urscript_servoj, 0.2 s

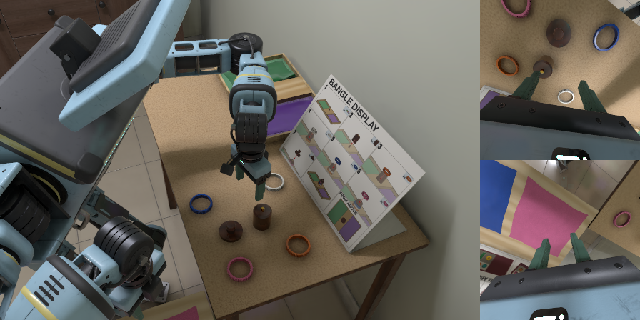R joints 140 75 -93 139 106 -96 80, 333 -304 219, 1 1 -100, 26 97 1, 40. L joints 117 31 -88 111 -91 91 -52, 453 98 134, 0 0 -100, -74 67 0, 76. Torso joints 373. Base. Camera 584 -616 1011, -15 67 -73, 97 23 1
servoj([2.4483, 1.3169, -1.6301, 2.4313, 1.8508, -1.6819, 1.3882]) # right
rq_move(162) # right
servoj([2.0502, 0.5391, -1.5377, 1.9402, -1.5959, 1.5951, -0.9111]) # left
rq_move(79) # left
set_torso([0.373])
set_base([0.000, 0.000, 0.0000])

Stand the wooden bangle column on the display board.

servoj([2.4475, 1.3089, -1.6314, 2.4274, 1.8507, -1.6825, 1.3919]) # right
servoj([2.0484, 0.5426, -1.5374, 1.9384, -1.5965, 1.5925, -0.9165]) # left
set_base([-0.003, -0.004, -0.0141])
